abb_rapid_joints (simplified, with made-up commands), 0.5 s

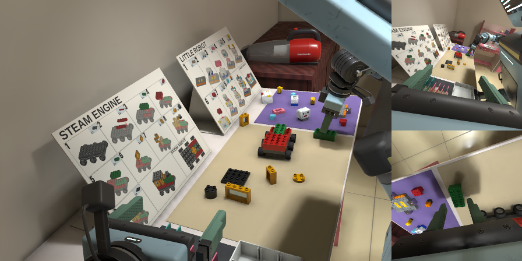R joints 100 95 -71 139 -109 82 46, 376 -423 52, 24 -15 -96, 0 99 -16, 48. L joints 41 66 21 116 139 -75 132, 415 306 266, 18 -96 -23, -98 -19 0, 110. Torso joints 297. Base. Camera 182 586 577, 49 -73 -47, -85 -51 -10
T_ROB_R: MoveAbsJ [100.1,94.5,-70.9,139.0,-108.7,81.9,45.7], v10, fine, tool0;
T_ROB_R: g_MoveTo 48.4;
T_ROB_L: MoveAbsJ [41.1,65.6,20.6,115.7,138.5,-74.9,132.0], v10, fine, tool0;
T_ROB_L: g_MoveTo 110.0;
Set_torso [296.7];
Set_base [0.0,0.0,0.0];

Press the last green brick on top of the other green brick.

T_ROB_R: MoveAbsJ [99.7,94.7,-71.2,138.9,-109.1,81.5,46.1], v10, fine, tool0;
Set_base [-0.1,0.0,0.0];
